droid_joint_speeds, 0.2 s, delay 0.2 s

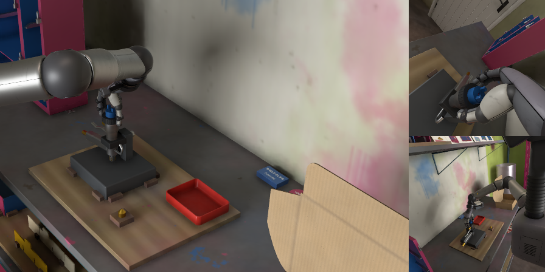R joints 118 49 48 92 145 55 106, 490 -137 186, 0 -2 -100, 1 100 -2, 54, tips 12 6 104, 20 72 105, 5 73 105, -9 34 55. Torso joints 825. Base. Camera -291 -1358 1003, 57 64 -51, 76 -64 4

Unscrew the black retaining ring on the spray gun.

[0.09, -0.02, -0.09, 0.09, -0.10, -0.14, 0.20, 0.50, -0.004, -0.030, 0.000, 0.000, -0.026, 0.000, 0.000, -0.026, 0.000, 0.000, 0.000, 0.006, 0.000, 0.000, 0.000, 0.00]
